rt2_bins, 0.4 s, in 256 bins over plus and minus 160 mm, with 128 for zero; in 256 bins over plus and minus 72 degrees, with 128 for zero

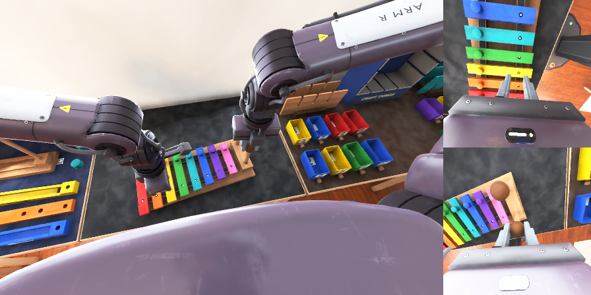R 360 -144 916, 0 0 -100, -13 -99 0, 29. L 315 119 862, 0 0 -100, -99 -14 0, 26. Base. Camera 120 -12 1368, 49 -9 -87, -19 -98 0

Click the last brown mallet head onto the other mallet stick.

0 128 128 130 128 128 128 152 128 128 128 128 128 128 196 128 128 128
